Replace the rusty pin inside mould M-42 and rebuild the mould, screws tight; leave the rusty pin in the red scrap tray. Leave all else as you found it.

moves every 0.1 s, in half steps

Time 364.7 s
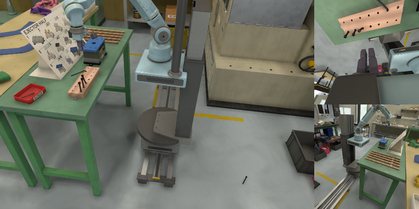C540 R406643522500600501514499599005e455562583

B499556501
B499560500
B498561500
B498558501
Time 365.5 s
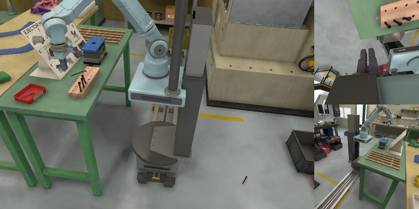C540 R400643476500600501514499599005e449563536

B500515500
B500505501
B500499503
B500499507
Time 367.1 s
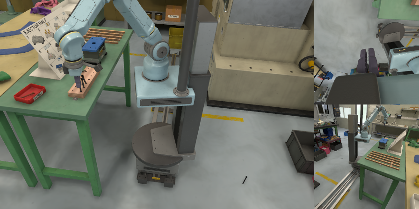C540 R426643443500600501485499599005e456562514

B500500554
B500500556
B500500559
B500500562
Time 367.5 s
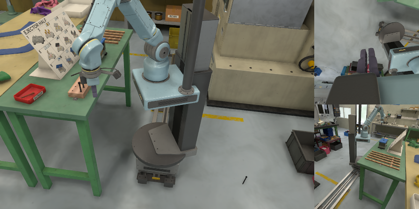C540 R446643428500600501468499595005e463562504

B500500564
B500500566
B500500569
B500500573
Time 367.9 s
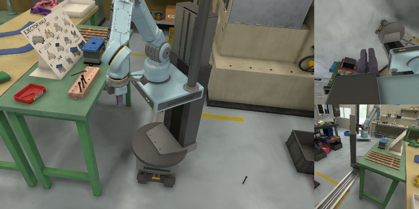C540 R473643416500600501449499586005e473563493

B500500574
B500500576
B500500578
B500500579
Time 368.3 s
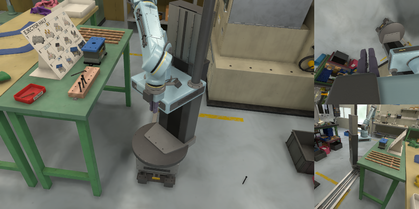C540 R506643409499600501430499572005e488563484

B500500581
B500500582
B500500583
B500500583
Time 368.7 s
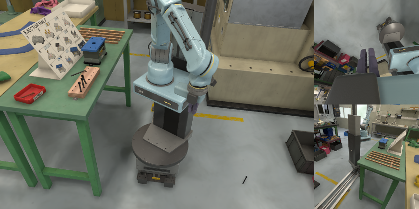C540 R541643410499600501415499552005e505563478

B500500585
B500500586
B500500587
B500500587
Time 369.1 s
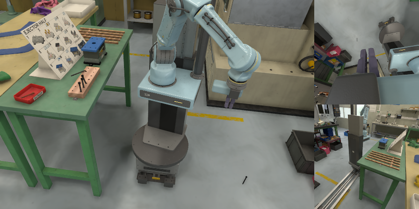C540 R577643420499600500404499528005e524563477

B500500586
B500500587
B500500586
B500500586
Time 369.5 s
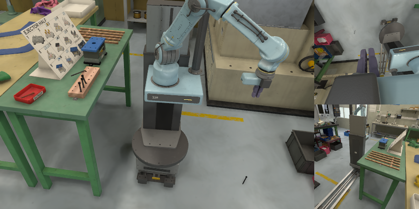C540 R609643440499600500400499501005e543563481

B500500587
B500500586
B500500584
B500500583
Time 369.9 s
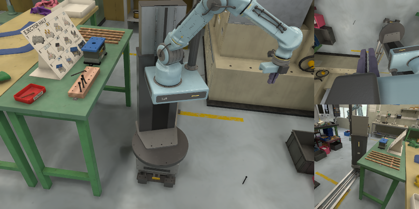C540 R634643467499600500403499475005e560563489

B500500582
B500500582
B500500580
B500500577
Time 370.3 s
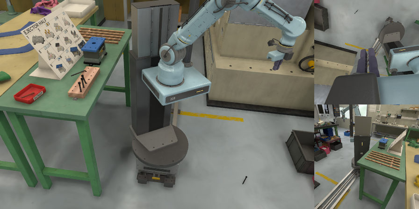C540 R651643498499600500412499452005e574563501

B500500575
B500500574
B500500572
B500500571
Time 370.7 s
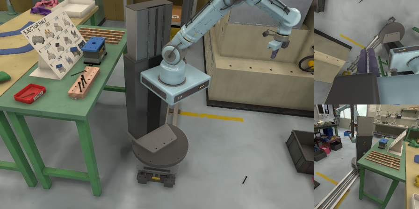C540 R659643529499600499425499434005e583563515

B500500568
B500500564
B500500562
B500500559
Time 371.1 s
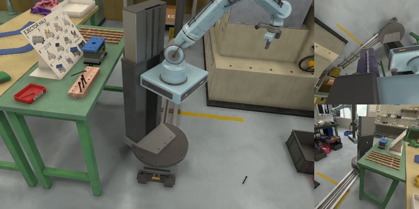C540 R661643553499600499438499422005e589562528

B500500557
B500500554
B500500550
B500500548
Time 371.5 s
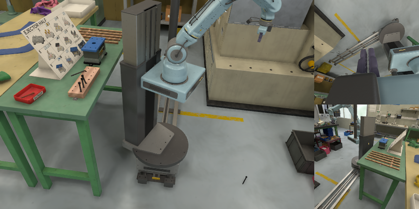C540 R657643579500600499453499412005e591562540

B500500544
B500500541
B500500538
B500500534
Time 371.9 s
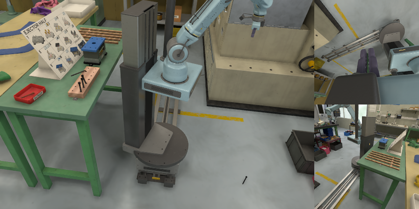C540 R653643596500600499464499407005e592562549

B500500530
B500500527
B500500523
B500500519
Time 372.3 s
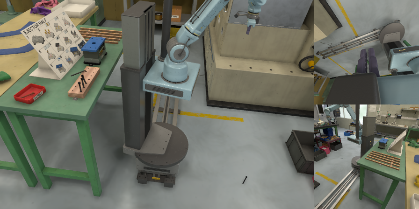C540 R649643606500600499472499404005e592562556

B500500515
B500500512
B500500508
hold
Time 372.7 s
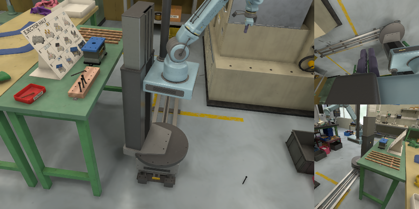C540 R647643610500600499475499403005e591562558

hold
hold
E495500
E482500
E461500
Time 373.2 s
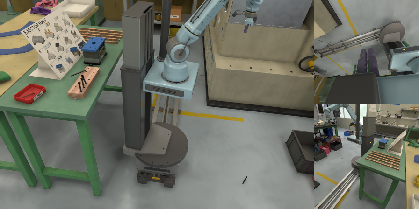C540 R647643610500600499475499403005e591562558

E438500
E415500
E392500
E372500
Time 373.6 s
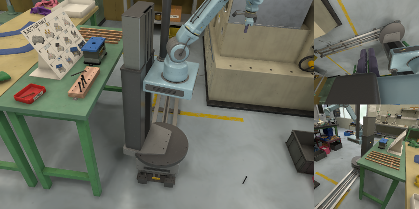C540 R647643610500600499475499403005e591562558

E355500
E341500
E330500
E323500
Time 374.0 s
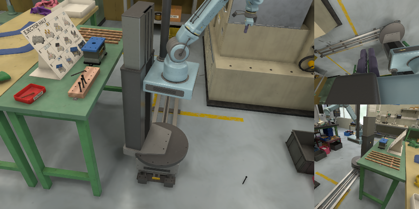C540 R647643610500600499475499403005e591562558

E320500
E319500
E323500
E330500
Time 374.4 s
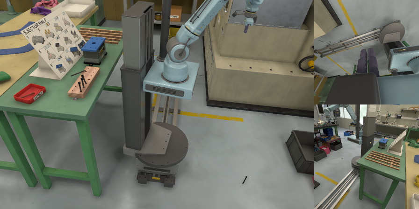C540 R647643610500600499475499403005e591562558

E342500
E357500
E375500
E395500
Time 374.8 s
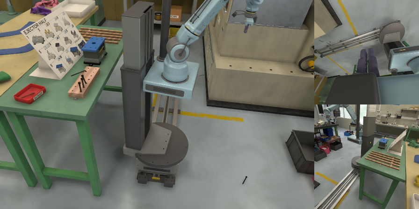C540 R647643610500600499475499403005e591562558

E417500
E442500
E467500
hold
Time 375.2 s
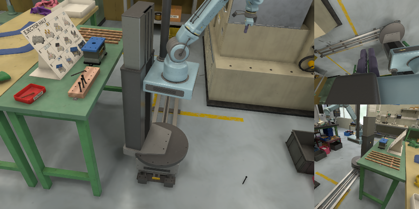C540 R647643610500600499475499403005e591562558

hold
hold
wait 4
R500504500
R500510500e500510500
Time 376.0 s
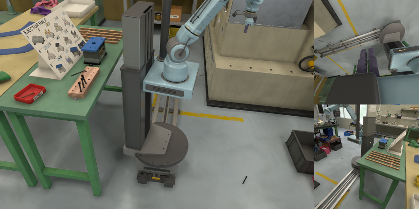C540 R647644610500600499475499403005e591563558

R500516500e500518500
R500522500e498524501
R500526500e500528500
R500534500e500534500
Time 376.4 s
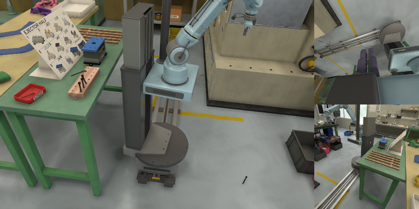C540 R647649610500600499475499403005e591568558

R500540500e500538500
R500546500e503542501
R500550500e503542501
R500548500e503542501
